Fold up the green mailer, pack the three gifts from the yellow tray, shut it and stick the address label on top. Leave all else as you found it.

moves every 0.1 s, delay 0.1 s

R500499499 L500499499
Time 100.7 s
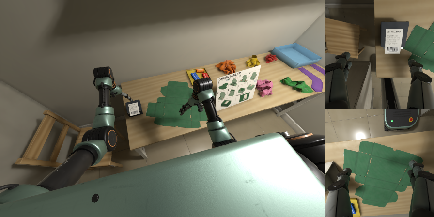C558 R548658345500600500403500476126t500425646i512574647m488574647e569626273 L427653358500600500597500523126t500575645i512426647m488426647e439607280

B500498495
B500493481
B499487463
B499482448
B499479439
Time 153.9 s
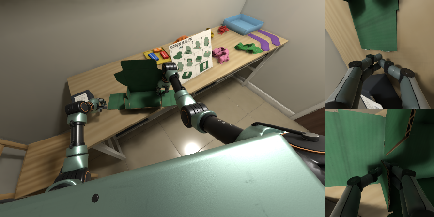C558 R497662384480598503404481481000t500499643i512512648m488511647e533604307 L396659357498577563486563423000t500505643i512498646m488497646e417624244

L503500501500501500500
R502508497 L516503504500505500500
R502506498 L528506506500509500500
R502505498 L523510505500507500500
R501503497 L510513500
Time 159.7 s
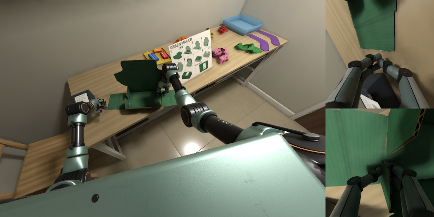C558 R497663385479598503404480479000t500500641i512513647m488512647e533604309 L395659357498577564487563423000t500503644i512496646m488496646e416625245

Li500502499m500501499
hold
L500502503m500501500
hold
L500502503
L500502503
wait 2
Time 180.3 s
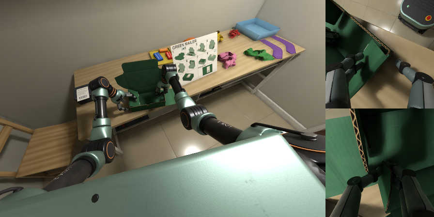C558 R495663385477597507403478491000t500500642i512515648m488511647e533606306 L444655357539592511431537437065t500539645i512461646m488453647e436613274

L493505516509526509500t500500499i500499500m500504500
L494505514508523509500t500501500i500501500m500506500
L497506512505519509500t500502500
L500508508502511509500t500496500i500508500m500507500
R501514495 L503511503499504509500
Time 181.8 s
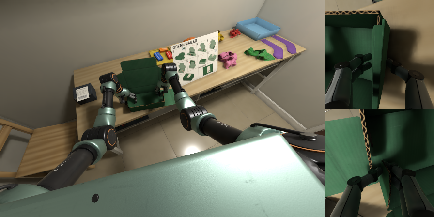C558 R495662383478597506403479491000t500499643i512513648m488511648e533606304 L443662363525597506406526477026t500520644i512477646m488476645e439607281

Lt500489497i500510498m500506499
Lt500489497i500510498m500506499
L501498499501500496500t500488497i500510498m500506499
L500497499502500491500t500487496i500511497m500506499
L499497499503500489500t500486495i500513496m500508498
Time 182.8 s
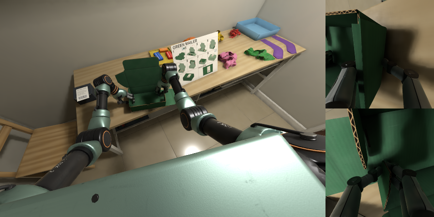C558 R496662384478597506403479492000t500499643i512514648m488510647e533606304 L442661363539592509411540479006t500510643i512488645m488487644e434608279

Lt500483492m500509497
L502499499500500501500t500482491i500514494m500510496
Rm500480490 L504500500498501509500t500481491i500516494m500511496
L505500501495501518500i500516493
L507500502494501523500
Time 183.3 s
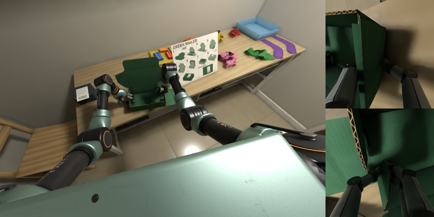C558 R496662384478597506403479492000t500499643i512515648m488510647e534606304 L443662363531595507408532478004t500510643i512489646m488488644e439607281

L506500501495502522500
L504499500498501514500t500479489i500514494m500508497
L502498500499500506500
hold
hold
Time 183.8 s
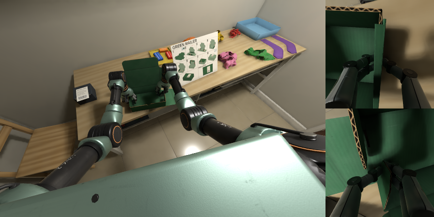C558 R496662384478597506403479492000t500499643i512515648m488510647e533606304 L443663363506600500403506478004t500511644i512490645m488490643e446603283

L502501499499501506500
L503502500497501510500
L503501500497500508500
Rt500519488i500476490 L502501499
Lt500478487i500512495m500505498
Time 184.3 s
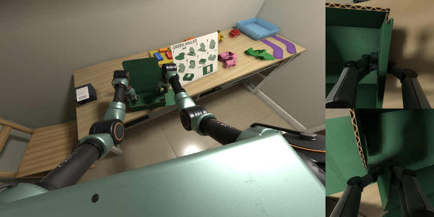C558 R496662384478597506403479492000t500499643i512515648m488510647e533607304 L443663364496600497402495478003t500511645i512491644m488490643e448601286

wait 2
L502499499t500483491i500509497m500504499
L501498499t500494498i500503499m500501500
L501498499500500499500t500501500i500499500m500499500
Lt500502500i500498500m500498500
Lt500502499i500497500m500496500
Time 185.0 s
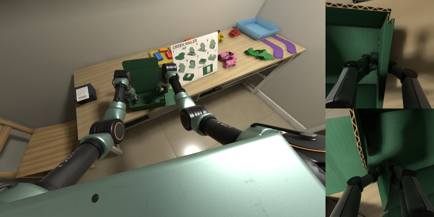C558 R496662384478597506403479492000t500499643i512515649m488510648e533606304 L443663364497600497402496478007t500514645i512490645m488489643e448601285

Lt500504499i500495500m500495500
Lt500510499i500490501m500490502
Lt500511500i500490502m500492503
Li500492502m500493503
L500496499t500502501
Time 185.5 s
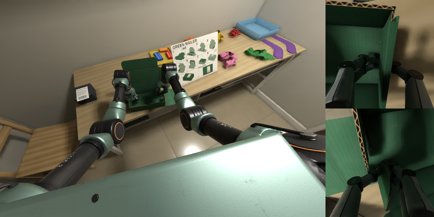C558 R495662383478597506403478491000t500499643i512514648m488510648e533606304 L443663364497600497402496478028t500525645i512480646m488480645e448601285

L499485499501497496500
L499472499502494493500m500498500
L498466499502492491500t500499500i500499500
L498466500502492490500
L498466500502492490500
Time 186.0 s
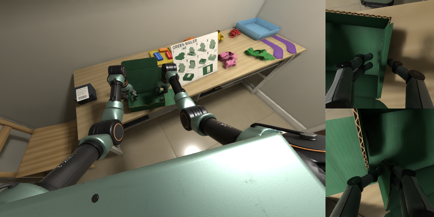C558 R495662383478597506403478491000t500499643i512514648m488511648e533606304 L443651364507600500405507470032t500526646i512477647m488476646e445602285

L499468500502491490500t500496500i500505500m500503501
L500479500498484489500t500495500m500504501
L500490500494477486500t500495500i500506500m500504500
L500496499492473485500t500495500i500506500m500506500
L500496499492472485500t500495500i500506500m500506500
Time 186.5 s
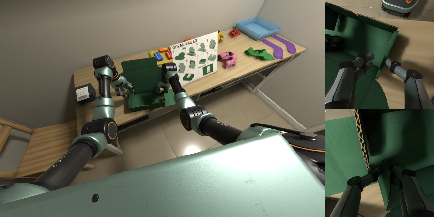C558 R495662383478597506403478491000t500499643i512514648m488511648e533606304 L443640365528596502422524442023t500520646i512482647m488480647e438601286

L501496499492473485500t500495500i500506500m500505500
L501496499492472484500t500495500i500506500m500506500
L501497499492473484500t500495500i500506500m500506500
L501497498492473485500t500495500i500506500m500506500
L502497498493473485500t500495500i500506500m500506500
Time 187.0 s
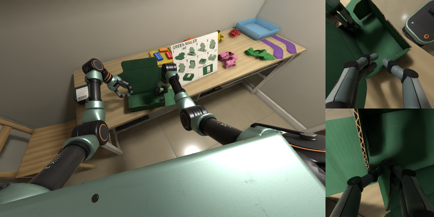C558 R495662383478597506403478491000t500499643i512514648m488511648e533606304 L444638365552585509469529409006t500513646i512490647m488488647e430604282

L502496498493473485500t500495500m500506500
L502496498492472485500t500495500m500505500
L502497498492474485500t500497499i500504499m500503499
L503500498495478481500t500490495i500509496m500509496
L503502498499483477500t500483491i500514493m500514493
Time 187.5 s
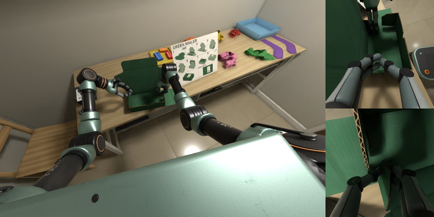C558 R495662383478597506403478491000t500499643i512514648m488511648e533606304 L446637365565571528523516404000t500506645i512496647m488495647e426613271

L502504499504490473500t500481489i500515491m500515492
Rt500520487i500478490m500479489 L502507499507495470500t500489494i500509495m500509496
L503508499509496469500t500496498i500504498m500503498
L503509499509495471500t500502500i500499500m500499500
L502514499506497482500t500501500m500499500
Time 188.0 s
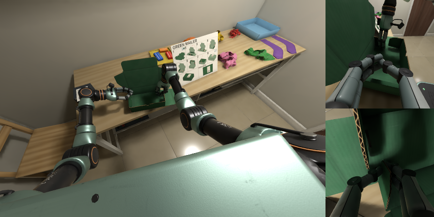C558 R496662383478597506403479491000t500499642i512514648m488511648e533606304 L448639365586527543543506410000t500504644i512498646m488497645e421617263

L501518499502499493500
L502515499
L501512499i500501500
L501511499
L501513498
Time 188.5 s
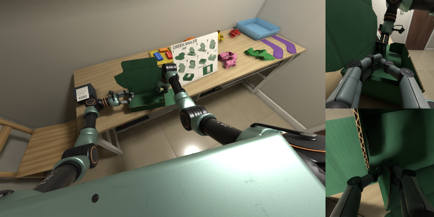C558 R495662384478597506403478491000t500499642i512514648m488511648e533606304 L448646366588515546545505411000t500505644i512497646m488497645e421616266

L500513498
L500513497498500500500
L500512497
hold
hold
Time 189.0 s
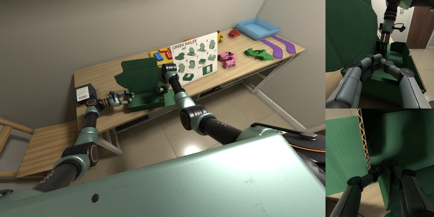C558 R495662384478597506403478491000t500499642i512514648m488511648e533606305 L448647367587516546546507411000t500505644i512497646m488497645e421615267

hold
R500500499t500515491i500483493m500484492 L500501497
R500499498500499500500t500505497i500494498m500494498 L500490497498500499500m500501500
Rt500499500i500501500m500501500 L501481499500501499500
R500497497t500498500i500502500m500502500 L502476499500501501500
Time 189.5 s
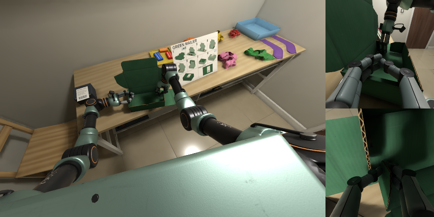C558 R496662383478597506403478490000t500499643i512515649m488511648e533607303 L448644365587517546546506411000t500505644i512497646m488496646e421617264

R502487496500498501500t500497500i500503500m500503500 L505486497496503510500t500499500i500502499
R503476495500495503500t500496500i500503499m500504499 L508498496492506520500
R504470496500494503500t500484502i500509499m500510499 L510504497489507525500
R504472496499494502500t500484502i500505499m500507499 L510506498488507526500
R504471496499495502500t500487502i500502499 L509506499488507527500
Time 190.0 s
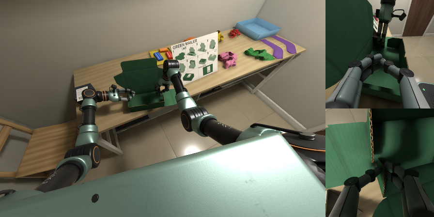C558 R496652381474597504404475484015t500488644i512521648m488519647e534607304 L451642364581547535536507407000t500505644i512497646m488497646e426615268

R506472495499497504500t500503501i500492499m500493499 L509506498488507527500
R515483492499508508500t500504500i500493499m500494499 L510507497488507527500
R525496490500520512500t500505500i500493499m500494499 L511508498489506525500
R530502488501526515500t500505500i500494500m500495500 L513514500493504518500
R531502488501528516500i500495500 L514522503497502509500
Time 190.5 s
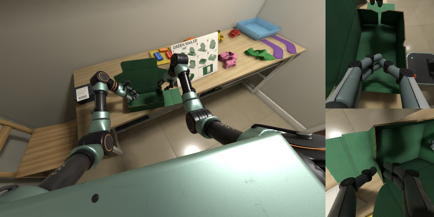C559 R504643378462592509408462498012t500485645i512515647m488515646e546615297 L456648363553584513523500403000t500505644i512497646m488496646e440609278

R529501488501528516500t500504500i500495500m500496500 L513527504499501503500
R527501489501526515500t500505500i500494500m500495500 L512525504
R527502489501527515500t500505500i500495500m500495500 L507521502
R528503491501526514500t500505500i500495500m500495500 L503515500
R530510499502523507500t500503500i500496500m500495500 L500513499
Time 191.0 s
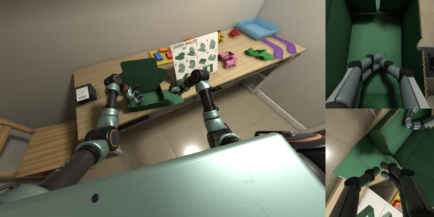C558 R519644373448578535432438540000t500493645i512508647m488508647e571624278 L461661366549586510521499402000t500505644i512497646m488496646e442607280

R532517509502519500500t500505498i500495498m500496498 L500513499
R532522516502517497500t500514493i500488495m500489495 L499517498i500501500
R533524518502518496500t500519489i500484492m500485493 L499521496
R532524518502518495500t500515492i500487494m500489495 L499521495m500497503
R530521517502516495500t500506497i500494497m500496498 L498520493t500499499
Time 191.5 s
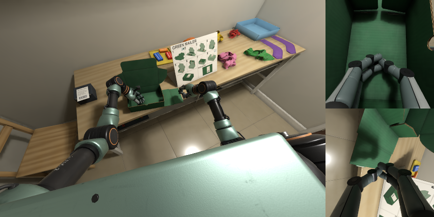C558 R536654380464577553450436558000t500498644i512503646m488503645e577624274 L461663368549586512521502402000t500506645i512497646m488502641e441606283

R518513511501510497500t500501500i500499500m500501500 Lt500495498i500504498m500498504
Rt500499500i500501500 Lt500486493i500510495m500504501
Lt500478488i500516491m500509498
Ri500499499 Lt500478488m500510498
Rt500501499m500499500
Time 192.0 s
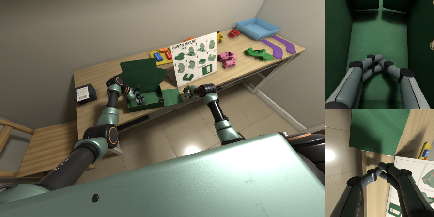C558 R543659384473577558455437563000t500496645i512504646m488505646e577624274 L461663369549586512521502402000t500504643i512500645m488503640e440605283

Lm500509499
R499499499
R498498498
R498497498
hold
Rt500502500
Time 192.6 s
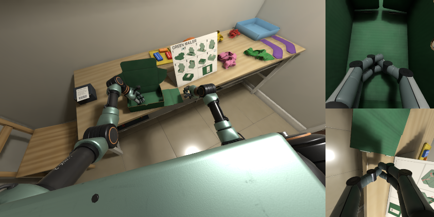C558 R543659384473577558455437563000t500496644i512504646m488505646e577624273 L461663369549586512521502402000t500503643i512500645m488503640e440605283

Ri500498500
R498499500
R497502500 L498519491
R495509501500501499500t500501499i500499499 L499521491
R494514502 L500522491
R493516503 L501523491
R492513502t500502499i500498499 L502524491
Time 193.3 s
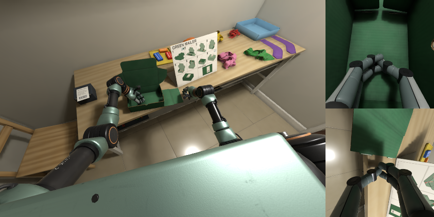C558 R542663384475577558455437563000t500496644i512504646m488505646e574626274 L462664369549586513521502402000t500503643i512500645m488503639e441605284

R491507500
R490504499t500507497i500492497m500493497
R490504499t500515491i500486493m500486493
R490504499t500519488i500482491m500482491
R491504498t500514492i500487494m500488494
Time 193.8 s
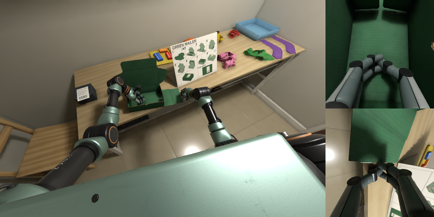C558 R538664385475577559455437563000t500499643i512503645m488503645e570626273 L461664370548587513521502402000t500503643i512500645m488503639e440605284

Rt500507496i500493497m500494497
Rt500500499i500498499m500499499
Rt500497501i500501501m500502501
R492504498497500506500i500501501
R493503498495500515500
R494501498494499523500i500502501
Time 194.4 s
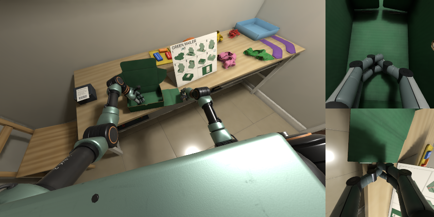C558 R538664385470576558461435565000t500497643i512502645m488505646e573626274 L461664369548587512521502402000t500503643i512500645m488503639e440605284

R493499498494499526500t500498500
R491495498494499523500
R486487497495499518500
R483481497496499516500
R482482497496499517500
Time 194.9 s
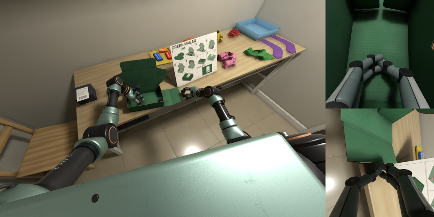C558 R536658384443564552485430570000t500496643i512504645m488504646e583622276 L460664369548587512521502402000t500503643i512500645m488503639e439605284

R482484497496500516500
R482484498496500513500 L502524492
R481483498497500510500
R480483498498499508500
R477488496499499506500m500499500
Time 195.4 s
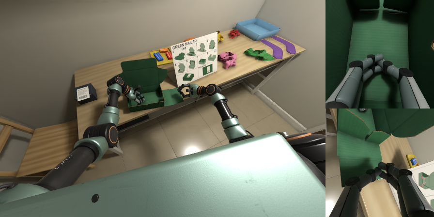C558 R528649382430552549501432574000t500495643i512505646m488504646e585621276 L462664370549586512521502402000t500503643i512500645m488503639e441605284

R474494495499500503500
R471499494
R470501493
R475504494502495497500
R485507495506485491500t500495501i500505500m500504500
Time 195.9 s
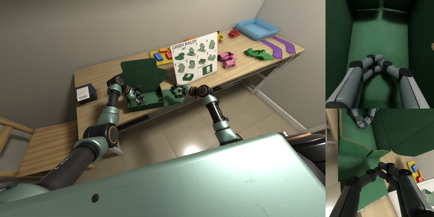C558 R514647378428551547499432573000t500495643i512505646m488504646e574626274 L462664370549586512521502402000t500503643i512500645m488503639e441605285

R493508496510479486500t500490502i500509501m500508501
R497507497511477485500t500480502i500519501m500517501
R498506499509479486500t500491501i500508500m500508500
R497505501507482488500t500489500i500511500m500512500
R497504502507484489500t500496500i500505500m500506500
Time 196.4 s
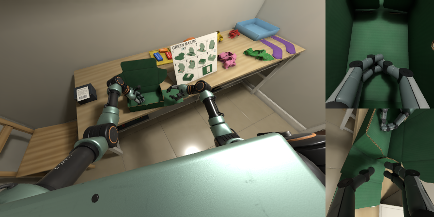C558 R512651375428562530457426552021t500479645i512519647m488517647e570624281 L462664369549586512521502402000t500503643i512500645m488504639e441605284

R497503503507485490500t500489500i500512500m500513500
R497502503505488492500t500489500i500512500m500513500
R498501502502494496500
hold
hold
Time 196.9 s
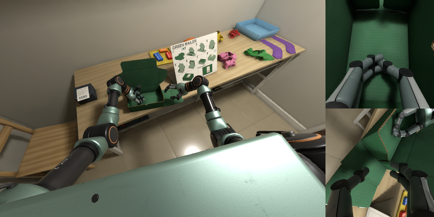C558 R511651375431568523442428537050t500466645i512533647m488533647e567623286 L462664369549586512521502402000t500503643i512500645m488503639e441605284

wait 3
R500503503
hold
R500502503
hold
hold
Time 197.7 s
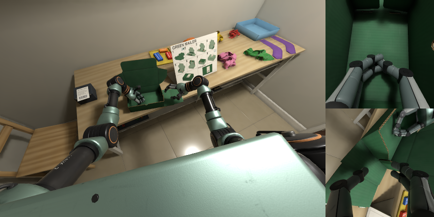C558 R511652376431568523442428538050t500466645i512533647m488533647e567623286 L462664369549586512521502402000t500503643i512500645m488504639e441605284

hold
R510502503500505497500t500505500i500494500m500495500 L502522492
R521503505501510495500 L502521492
R525503506502513495500i500494500m500495500
R524501505502513495500t500505500i500494500m500494500
R523500505502513494500t500505500i500494500m500494500
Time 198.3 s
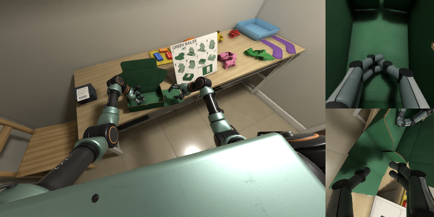C558 R520653378439572534443431545040t500470645i512527647m488528647e573623281 L462664369549587512521502402000t500503643i512500645m488504639e441605284

R523501505502513494500t500505500i500494500m500494500
R520505505502512495500t500505500i500494500m500494500
R519508505501511495500t500505500i500494500m500494500
R518509505501510495500t500504500i500494500m500494500
R517509505502511496500t500504501i500494500m500494500
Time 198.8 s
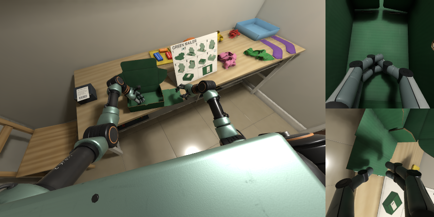C558 R532655380455576548448435555023t500478645i512519647m488519647e577624276 L462664369549586512521502402000t500503643i512500645m488504639e441605284

R516509504502511496500t500504501i500494500m500494500
R516509504501510495500t500505500i500494500m500494500
R516509505501510495500t500506500i500494500m500494500
R515511505502510496500t500506500i500494500m500494500
R508513504501507497500t500506500i500494500m500494500
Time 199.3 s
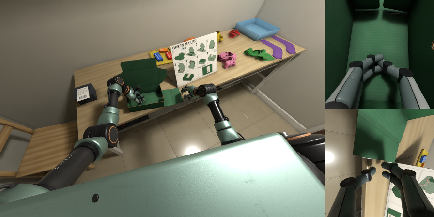C558 R541659382470577556453437562010t500484646i512511647m488512647e578625274 L462664369549586512521502402000t500503643i512500645m488504639e441605284

R499515503500503498500t500506499i500495499m500494499
R494515503500500498500t500506499
R494515502t500501499i500497499
R492512501500500499500t500505498i500492497m500493497 L502520492
R489508500t500510495i500485493m500486493
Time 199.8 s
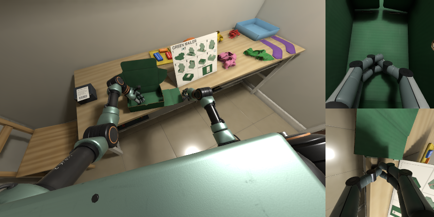C558 R542665384476577560455437563000t500498642i512505647m488505647e573626273 L462664370549587512521502402000t500503643i512500645m488503639e441605285

R488507500t500508496i500487494m500488494
R488506499t500504498i500490496m500493496
Rt500500501i500495499m500497499
R493507498t500498501i500497499m500498499
hold
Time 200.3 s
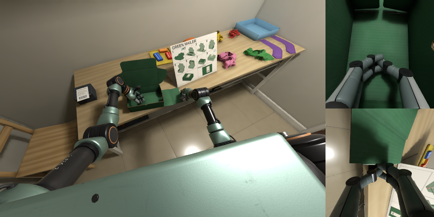C558 R538665384477576560455437563000t500497643i512502645m488504646e569627272 L461664369548587512521502402000t500503643i512500645m488503639e440605284

hold
R494505498496500510500
R494503498494500521500
R494501498493499525500
R493498497494499524500t500501500i500497499m500496498
R491494497495500521500i500496499
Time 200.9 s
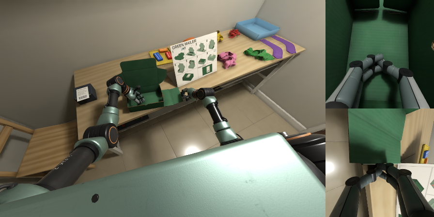C558 R538664384457571555472431567000t500496643i512503645m488504646e580624274 L461664369548587512521502402000t500503643i512500645m488503639e440605284

R491490498496500518500t500503499i500495498m500495498
R492488499497499515500t500504499i500494498
R492487500497499512500t500504498i500493497m500494497
R495492500498500507500t500502499i500495498m500496498
Rt500498502i500499500m500499500
